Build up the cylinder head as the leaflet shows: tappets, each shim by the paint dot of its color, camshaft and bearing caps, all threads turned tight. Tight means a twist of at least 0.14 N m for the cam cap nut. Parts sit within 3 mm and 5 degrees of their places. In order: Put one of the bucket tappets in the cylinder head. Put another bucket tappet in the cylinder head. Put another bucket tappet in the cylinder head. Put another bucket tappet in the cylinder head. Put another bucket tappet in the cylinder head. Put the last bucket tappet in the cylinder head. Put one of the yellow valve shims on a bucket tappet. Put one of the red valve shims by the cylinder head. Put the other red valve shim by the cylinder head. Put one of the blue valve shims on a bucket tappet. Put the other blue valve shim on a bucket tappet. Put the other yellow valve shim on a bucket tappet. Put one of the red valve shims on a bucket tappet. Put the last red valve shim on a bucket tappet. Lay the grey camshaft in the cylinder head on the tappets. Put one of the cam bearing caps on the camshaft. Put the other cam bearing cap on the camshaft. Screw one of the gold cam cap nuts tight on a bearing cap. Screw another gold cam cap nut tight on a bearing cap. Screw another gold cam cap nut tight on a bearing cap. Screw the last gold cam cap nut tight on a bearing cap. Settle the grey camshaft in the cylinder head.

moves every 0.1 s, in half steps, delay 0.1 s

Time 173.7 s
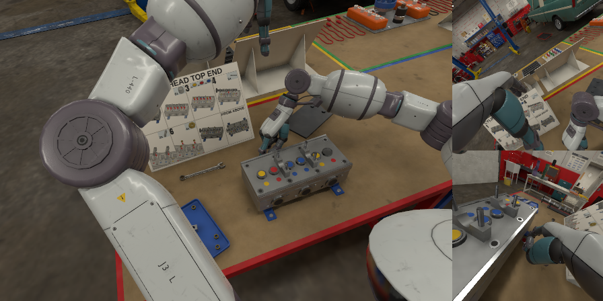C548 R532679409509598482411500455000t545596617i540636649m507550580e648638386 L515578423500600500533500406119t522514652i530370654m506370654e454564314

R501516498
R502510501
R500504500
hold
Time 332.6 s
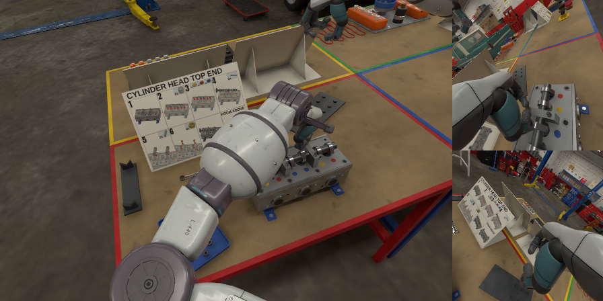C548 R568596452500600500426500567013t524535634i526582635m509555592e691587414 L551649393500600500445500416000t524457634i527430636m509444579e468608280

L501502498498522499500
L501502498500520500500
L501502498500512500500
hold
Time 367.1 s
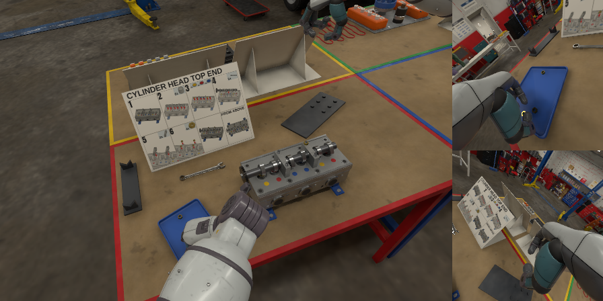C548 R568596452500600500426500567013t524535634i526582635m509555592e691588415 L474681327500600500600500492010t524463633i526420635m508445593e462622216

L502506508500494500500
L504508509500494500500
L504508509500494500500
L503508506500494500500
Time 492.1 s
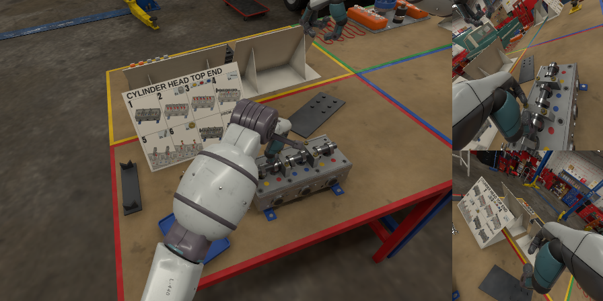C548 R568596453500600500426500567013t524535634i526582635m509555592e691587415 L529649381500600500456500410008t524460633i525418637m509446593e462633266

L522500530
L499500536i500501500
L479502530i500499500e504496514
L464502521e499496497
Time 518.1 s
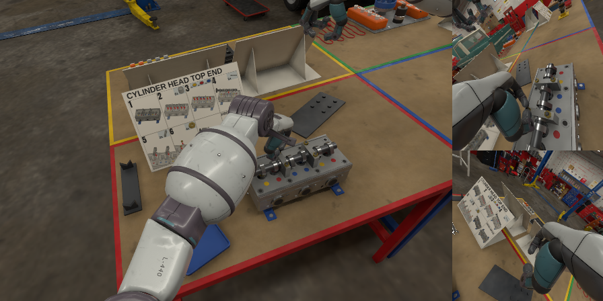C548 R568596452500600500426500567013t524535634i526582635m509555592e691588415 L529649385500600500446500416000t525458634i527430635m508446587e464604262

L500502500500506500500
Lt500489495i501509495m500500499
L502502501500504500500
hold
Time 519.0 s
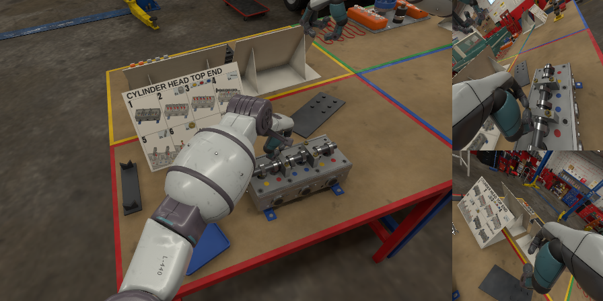C548 R568596452500600500426500567013t524535634i526582635m509555592e691588415 L529649385500600501442501418000t525458634i527431635m509445584e464605263

hold
L499502502500502500500t501484492i503513493m500500499
hold
L499504502500502500500t501483491i503514492
hold
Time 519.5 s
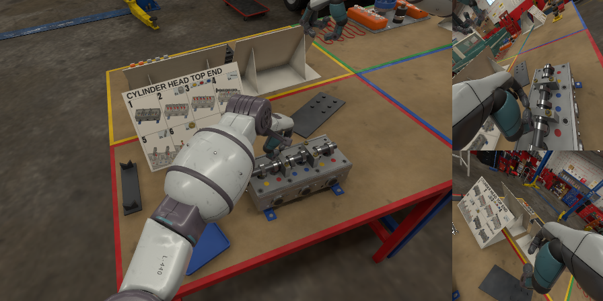C548 R568596452500600500426500567013t524535634i526582635m509555592e691588415 L529649385500600501442501419000t525458634i530431636m509445582e464605263

L500500500500500500500t501482490i499515491m500499499
hold
Lt505481490i497515490m500499498
Lt507480490i503518489
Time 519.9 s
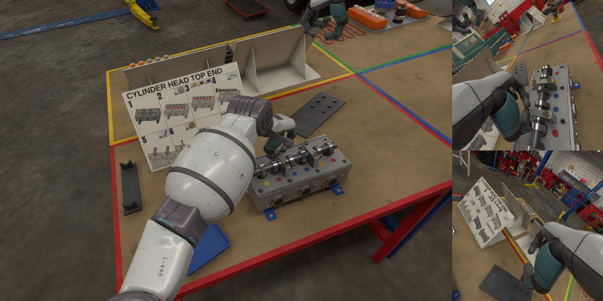C548 R568595452500600500426500567013t524535634i526582635m509555592e691588415 L531649384500600500441501419000t519457634i528431636m509445582e464605263

hold
Lt504488495i502511494
L488498509500496500500t500499499i500501499m500500501
Lt499501500i499499500
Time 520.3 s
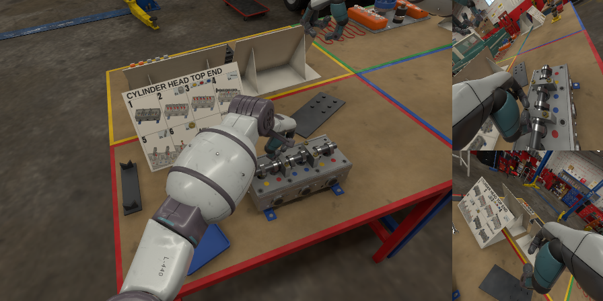C548 R568595452500600500426500567013t524535634i526582635m509555592e691588415 L531649384500600500441500419000t520458634i528431637m509444580e464605263

L485496510500496500500i499498500
Lt499501500
L497498501501498498500t501502500i500497500m500501502
Lt502504499i499493499m500501506
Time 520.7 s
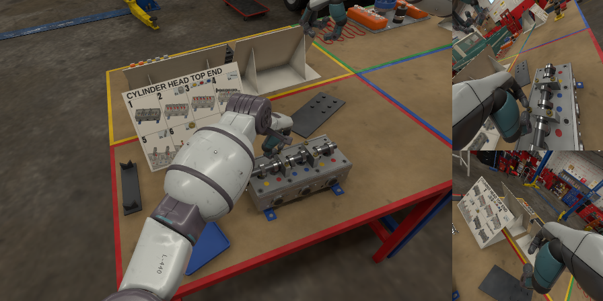C548 R567596453500600500425500567013t524535634i526582635m509555592e690588415 L529648385500600500443500418002t519459634i527430637m509444581e463605263

L500500500500498500500t503504500m500501508
L499504502t503501500m500500507
Lm500500506
L500504500t502498500m500500503
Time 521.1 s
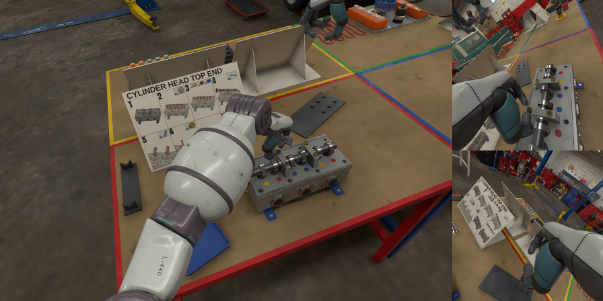C548 R568596452500600500426500567013t524535634i526582635m509555592e691587415 L529648385500600500444501417008t522463634i526423636m509446589e464605263

Lm500500502
Lm500500501
hold
Lm500500501
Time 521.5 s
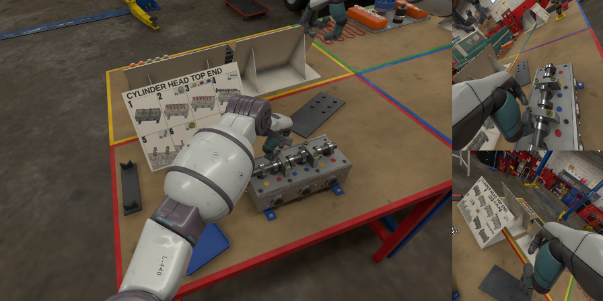C548 R568596452500600500426500567013t524535634i526582635m509555592e691588415 L529649385500600500444501417006t524461634i526423636m509446593e464605263

hold
hold
L498500499
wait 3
L503502499500514500500
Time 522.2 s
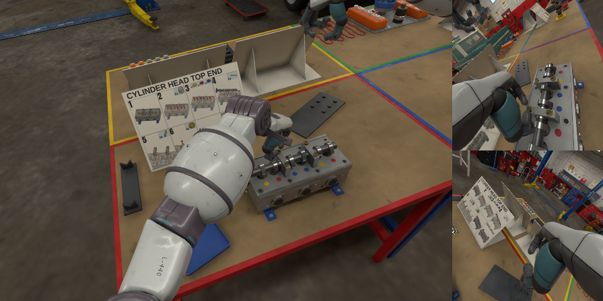C548 R568596452500600500426500567013t524535634i526582635m509555592e691588415 L529649385500600501444501417006t524461634i526423636m509446593e463605263

L503502499500528500500
L502502501500534500500
L502502501500534500500e505512525
L502502501499534502500
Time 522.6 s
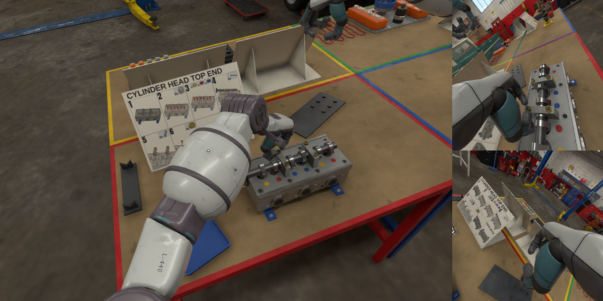C548 R568596452500600500426500567013t524535634i526582635m509555592e691587415 L529649385500600501431501428006t524461634i526423636m509446593e463609265

L502498501500534500500
L502500501500534500500
L502502501498532499500
L502500501498520499500
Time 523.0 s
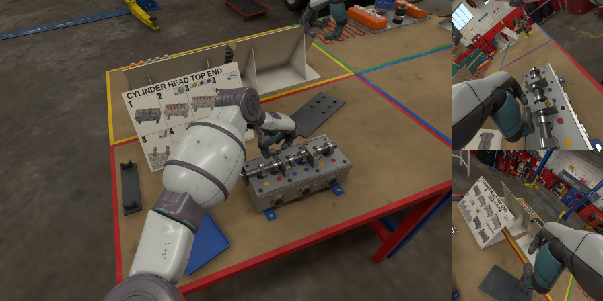C548 R568596452500600500426500567013t524535634i526582635m509555592e691588415 L529649385500600501413501451006t524461634i526423636m509446593e465613272

hold
L500500500
hold
Lt500498500i500502500
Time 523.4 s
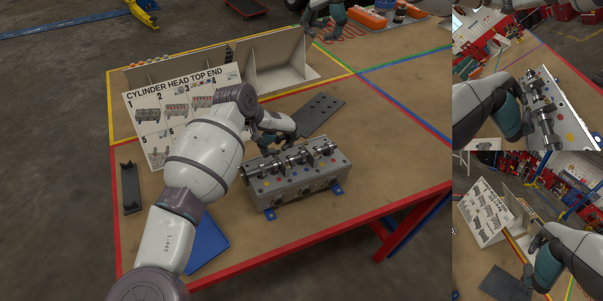C548 R568596452500600500426500567013t524535634i526582635m509555592e691588415 L530649385501600501410501456006t524461634i526423636m509446593e465613274

L500500500499502502500t500495500i501506500
hold
L500498500500504500500t500496500i501506500
L501498498500504500500t500502500i500503500e502492501
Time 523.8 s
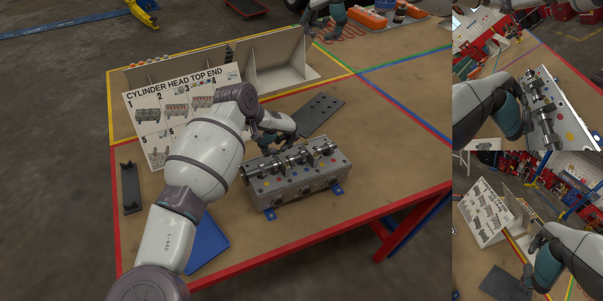C548 R568596452500600500426500567013t524535634i526582635m509555592e691588415 L529649385500600500410500457000t524457634i527428636m509446593e465613274

L501500498500504500500t501498498i501504498m500500499
L500502500500504500500m500500497
L498504499500504500500t501496498i501504497
L500502500500504500500t500495499i500505498m500500497
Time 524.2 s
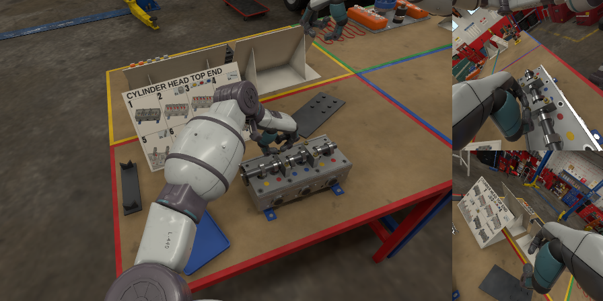C548 R568596452500600500426500567013t524535634i526582635m509555592e691587415 L530649385500600500408500460000t524457633i527429636m509446591e465612275

L500502500500504500500t500495498m500500497
L499502502500504500500t500494498i501506498
L499502502500504500500i501507497m500500498
L497502501500504500500t501493497
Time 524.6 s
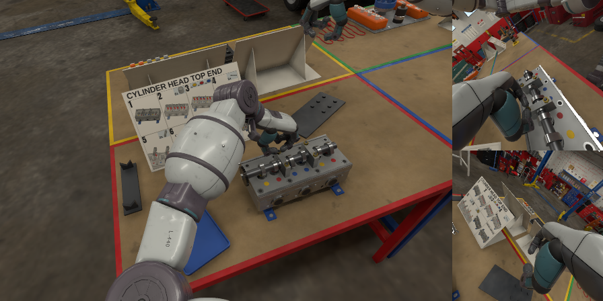C548 R568596452500600500426500567013t524535634i526582635m509555592e691587415 L530649385500600501407500463000t524457633i527429636m509446588e466613275

L497502501500504500500
L500502500500504500500t501492496i502508496m500500499
L500502500500504500500
L499502502500504500500t501491496i502509495m500500498
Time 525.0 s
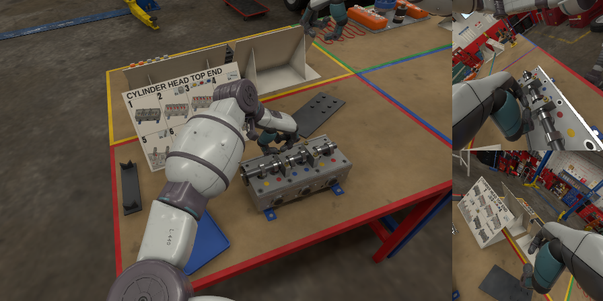C548 R568596452500600500426500567013t524535634i526582635m509555592e691587415 L530649385500600501406500466000t525457633i527429636m509446587e466613276

L500502500500504500500
L500502500500504500500t500490495i501510495
L500502500500504500500
L500502500500504500500t500489494i502511494m500500499
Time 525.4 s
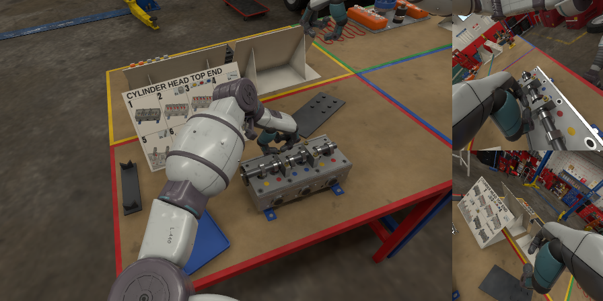C548 R568596452500600500426500567013t524535634i526582635m509555592e691587415 L530649385500600501405500469000t525457633i527429636m509445585e466614277

L500502500499504502500
L500502500499504502500t501488494i503512493m500500498
L500502500500504500500
L498502499500504500500t501487494i502513493
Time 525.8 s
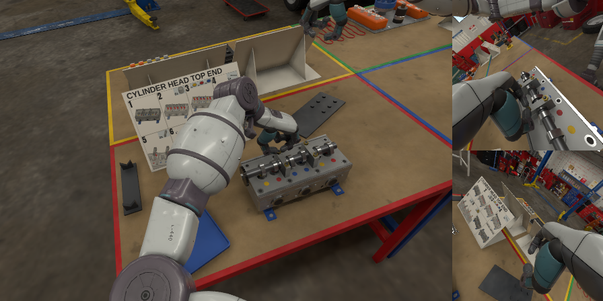C548 R568596452500600500426500567013t524535634i526582635m509555592e691587415 L530649385499600500404500472000t525457633i528429636m509445584e466614278

L499502497500504500500
L500502500500504500500t501486493i502514492m500500499
L499502502500504500500
L500502500500504500500t502485492i503515491m500499499
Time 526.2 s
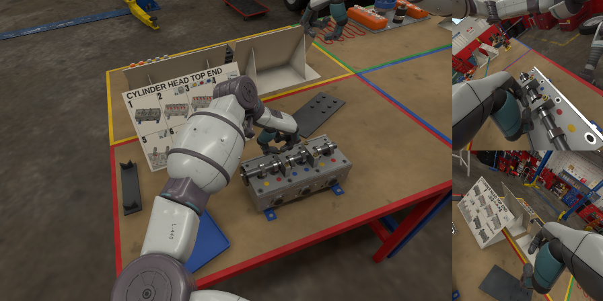C548 R568596452500600500426500567013t524535634i526582635m509555592e691587415 L530649385500600501403500475000t525456633i529429636m509445583e467614279

L501502498500504500500
L500502500500504500500t502484491i497515491m500499499
L500502500500504500500
L502500505500504500500t504483491i495514491m500500499
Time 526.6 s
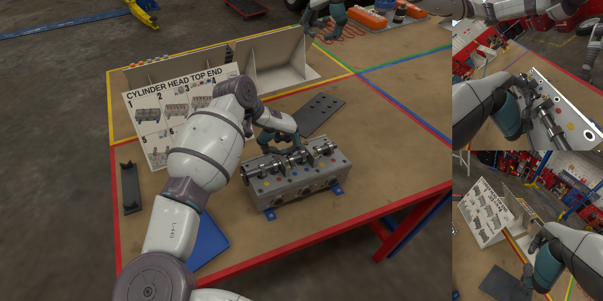C548 R568595452500600500425500567013t524535634i526582635m509555592e691587415 L530649384500600500402500478000t522455633i533431636m509444581e467615279

Lt505482491i502518489m500500499
L497500519500502500500
L497500519500504500500t505480489i504518488m500500499
L496502520500504500500
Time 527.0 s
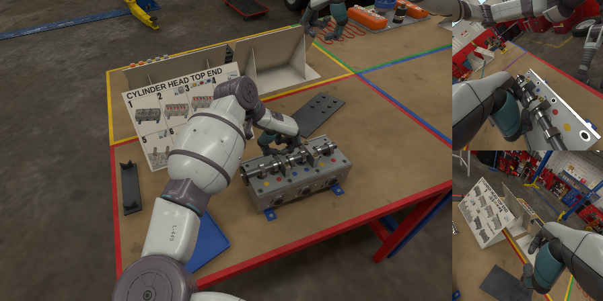C548 R568595451500600500425500567013t524535634i526582635m509555592e691587415 L530649382499600500402499481000t521456633i527431636m509444580e467615280

L496502520501504498500
hold
hold
L498500520m500500499
